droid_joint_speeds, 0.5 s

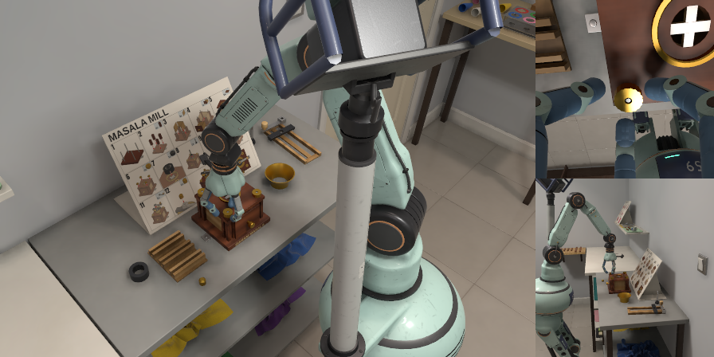R joints -19 16 124 -4 35 147, 366 129 124, 0 0 -100, -57 -82 0, 38, tips 0 -27 147, 24 14 146, -23 14 147. Torso joints 305. Base. Camera -315 669 1049, 51 -52 -68, -70 -72 2

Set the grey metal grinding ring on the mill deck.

[-0.32, 0.19, -0.43, -0.03, 0.25, 0.02, 0.51, 0.000, -0.012, 0.000, 0.010, 0.006, 0.000, -0.010, 0.006, 0.000, 0.000, 0.000, 0.000, 0.000]
